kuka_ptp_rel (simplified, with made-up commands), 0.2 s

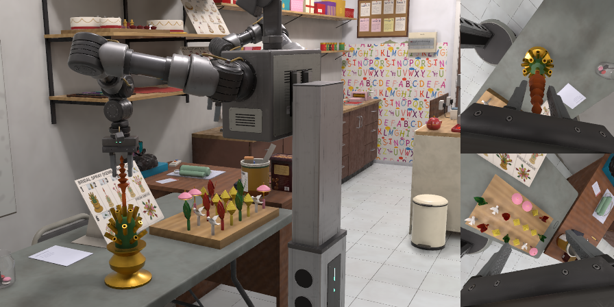R joints 128 38 -130 116 -68 1 111, 535 -344 498, 28 -16 -94, 72 -62 32, 110. L joints 110 42 -125 121 -64 2 106, 444 305 373, -1 0 -100, 86 52 -1, 41. Torso joints 931. Base. Camera -816 1560 769, 54 -82 -19, -83 -55 -2

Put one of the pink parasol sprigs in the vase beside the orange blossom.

R: PTP_REL {A1 -0.06, A2 0.18, A3 -0.02, A4 0.43, A5 0.12, A6 -0.52, A7 0.04}
L: PTP_REL {A1 3.28, A2 0.57, A3 1.37, A4 1.11, A5 -2.13, A6 3.31, A7 0.72}
